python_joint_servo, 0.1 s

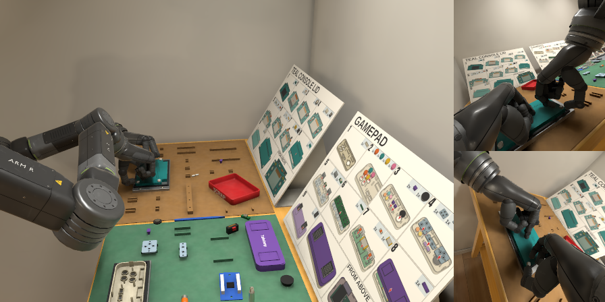R joints 52 8 -77 101 20 -84 60, 407 102 15, 0 0 -100, 92 38 0, 7, tips 18 31 106, 18 63 108, 6 43 74, -10 40 66, -21 39 60. L joints 3 21 2 103 79 -57 -33, 447 161 26, 18 -63 -76, -77 39 -51, 0, tips 21 -44 80, 17 -48 124, 6 -43 74, -10 -40 66, -22 -39 60. Torso joints 332. Base. Camera 279 -889 538, 33 85 -41, 93 -36 -1
right.servo_j([0.904, 0.133, -1.338, 1.761, 0.352, -1.463, 1.048])
right.gripper.move(0.007)
right.move_thumb(0.018, 0.031, 0.106)
right.move_index(0.018, 0.063, 0.108)
right.move_middle(0.006, 0.043, 0.074)
right.move_ring(-0.010, 0.040, 0.066)
right.move_little(-0.021, 0.039, 0.060)
left.servo_j([0.046, 0.365, 0.035, 1.802, 1.376, -0.993, -0.579])
left.gripper.move(0.000)
left.move_thumb(0.021, -0.044, 0.080)
left.move_index(0.017, -0.048, 0.124)
left.move_middle(0.006, -0.043, 0.074)
left.move_ring(-0.010, -0.040, 0.066)
left.move_little(-0.022, -0.039, 0.060)
torso.move(0.332)
base.move(0.000, 0.000, 0.000)

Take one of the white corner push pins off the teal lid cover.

right.servo_j([0.905, 0.133, -1.338, 1.761, 0.353, -1.464, 1.048])
right.gripper.move(0.000)
right.move_thumb(0.018, 0.036, 0.106)
right.move_index(0.018, 0.058, 0.108)
right.move_middle(0.007, 0.043, 0.074)
left.servo_j([0.044, 0.365, 0.032, 1.797, 1.372, -0.994, -0.581])
left.move_thumb(0.021, -0.044, 0.081)
left.move_index(0.016, -0.050, 0.124)
